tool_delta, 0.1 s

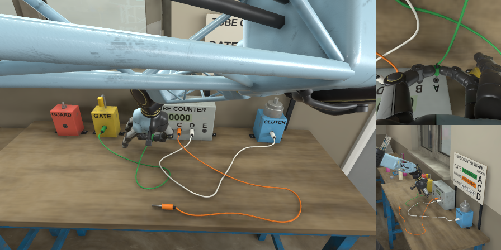R -117 490 660, -9 91 41, -100 -9 -3, 7, tips 0 -19 158, 30 91 178, 0 12 161, -30 92 177. Base. Camera 1342, 2 54 84, 100 -4 0

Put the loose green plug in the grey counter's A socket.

R491499504500500500493t500509495i500503499m500485491r500501500 B500500500
